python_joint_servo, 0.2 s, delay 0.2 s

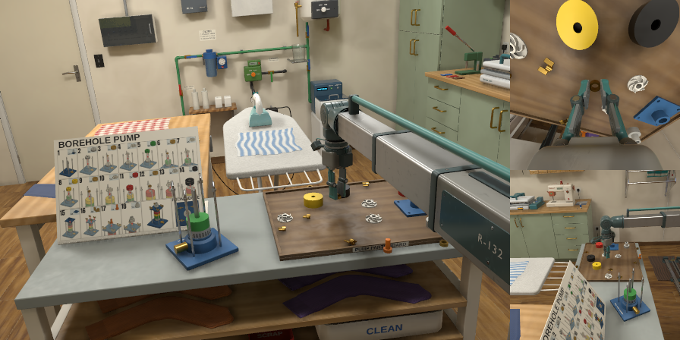R joints -4 90 209 209 0 -90 -23, 928 61 68, 0 0 -100, 46 -89 0, 18. Torso joints 663. Camera -205 356 581, 94 -5 -35, -9 -99 -8
arm.servo_j([-0.070, 1.574, 0.209, 0.209, -0.002, -1.571, -0.407])
arm.gripper.move(0.018)
torso.move(0.663)

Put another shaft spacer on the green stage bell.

arm.servo_j([-0.172, 1.651, 0.203, 0.203, -0.003, -1.650, -0.306])
arm.gripper.move(0.013)
